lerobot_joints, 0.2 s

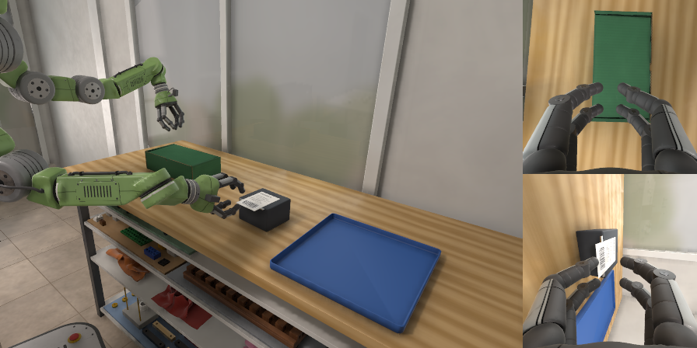R joints 40 -35 64 65 78 -65 -51, 556 -367 119, 91 16 -38, 37 6 93, 30, tips 19 -23 146, 18 23 147, -18 22 147, -18 -23 147. L joints 16 40 31 37 76 -136 58, 666 263 181, 11 -39 -91, -96 -27 0, 20, tips 19 18 147, 18 -18 147, -18 -17 146, -18 18 147. Torso joints 733. Base. Camera 95 -1063 508, 58 73 -36, 79 -61 3
{"right_j1.pos": 40.5, "right_j2.pos": -35.3, "right_j3.pos": 64.1, "right_j4.pos": 64.9, "right_j5.pos": 77.5, "right_j6.pos": -64.9, "right_j7.pos": -50.9, "right_grip.pos": 24, "right_thumb_x.pos": 18.5, "right_thumb_y.pos": -23.1, "right_thumb_z.pos": 146.4, "right_index_x.pos": 18.4, "right_index_y.pos": 23.0, "right_index_z.pos": 146.6, "right_middle_x.pos": -18.4, "right_middle_y.pos": 22.5, "right_middle_z.pos": 146.5, "right_ring_x.pos": -18.4, "right_ring_y.pos": -22.8, "right_ring_z.pos": 146.6, "left_j1.pos": 16.4, "left_j2.pos": 39.9, "left_j3.pos": 31.1, "left_j4.pos": 37.4, "left_j5.pos": 76.3, "left_j6.pos": -135.9, "left_j7.pos": 57.8, "left_grip.pos": 16, "left_thumb_x.pos": 18.8, "left_thumb_y.pos": 18.1, "left_thumb_z.pos": 146.9, "left_index_x.pos": 18.4, "left_index_y.pos": -17.8, "left_index_z.pos": 146.6, "left_middle_x.pos": -18.4, "left_middle_y.pos": -17.5, "left_middle_z.pos": 146.3, "left_ring_x.pos": -18.4, "left_ring_y.pos": 18.0, "left_ring_z.pos": 146.6, "t1.pos": 732.6, "forward.pos": 0.0, "left.pos": 0.0, "turn_left.pos": 0.0}

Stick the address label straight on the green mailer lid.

{"right_j1.pos": 39.8, "right_j2.pos": -28.0, "right_j3.pos": 53.3, "right_j4.pos": 60.9, "right_j5.pos": 88.6, "right_j6.pos": -58.1, "right_j7.pos": -66.0, "right_grip.pos": 24, "right_thumb_x.pos": 18.5, "right_thumb_y.pos": -23.4, "right_thumb_z.pos": 147.1, "right_index_x.pos": 18.4, "right_index_y.pos": 23.0, "right_index_z.pos": 146.9, "right_middle_x.pos": -18.4, "right_middle_y.pos": 22.5, "right_middle_z.pos": 147.2, "right_ring_x.pos": -18.4, "right_ring_y.pos": -23.1, "right_ring_z.pos": 146.7, "left_j1.pos": 16.4, "left_j2.pos": 39.9, "left_j3.pos": 31.1, "left_j4.pos": 37.4, "left_j5.pos": 76.3, "left_j6.pos": -135.9, "left_j7.pos": 57.8, "left_grip.pos": 16, "left_thumb_x.pos": 18.8, "left_thumb_y.pos": 18.3, "left_thumb_z.pos": 146.9, "left_index_x.pos": 18.4, "left_index_y.pos": -18.1, "left_index_z.pos": 146.7, "left_middle_x.pos": -18.4, "left_middle_y.pos": -17.6, "left_middle_z.pos": 146.7, "left_ring_x.pos": -18.4, "left_ring_y.pos": 17.6, "left_ring_z.pos": 146.7, "t1.pos": 732.7, "forward.pos": 0.0, "left.pos": 0.0, "turn_left.pos": 0.0}
